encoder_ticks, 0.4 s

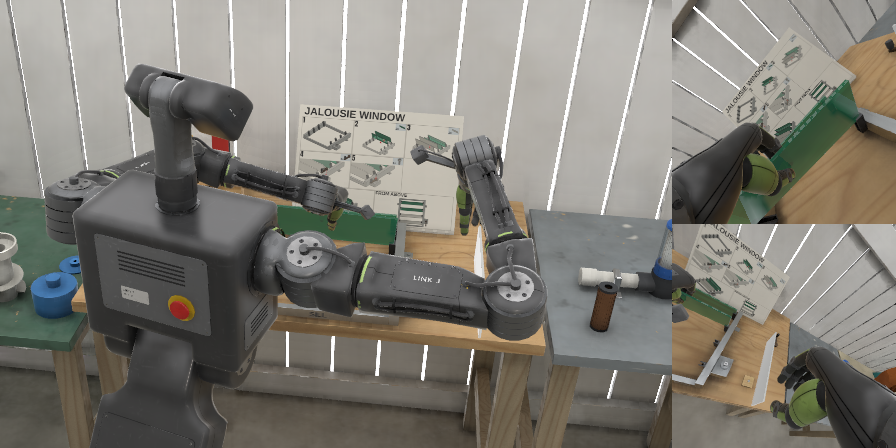R joints 115 88 -92 118 83 -77 31, 418 -393 301, 1 1 -100, 100 0 1, 25, tips 15 27 125, 21 67 125, 4 67 126, -12 67 122, -27 70 109. L joints 82 0 -98 79 29 -87 89, 578 -59 129, 28 17 -94, -95 -6 -30, 1, tips 15 -39 124, 21 -55 126, 4 -54 125, -13 -49 122, -28 -51 109. Torso joints 444. Base. Camera -968 -630 1134, 80 29 -52, 36 -93 3
3353,3054,999,3393,2988,1173,2401,25,15,27,125,21,67,125,4,67,126,-12,67,122,-27,70,109,2981,2044,929,2948,2374,1060,3062,1,15,-39,124,21,-55,126,4,-54,125,-13,-49,122,-28,-51,109,444,0,0,2048

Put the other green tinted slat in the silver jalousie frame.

3355,3054,1001,3392,2990,1171,2400,25,15,27,125,21,67,126,4,67,126,-12,67,122,-27,70,109,2985,2055,923,2957,2376,1080,3077,0,16,-57,117,20,-41,120,4,-53,125,-12,-45,120,-28,-51,109,443,0,0,2048
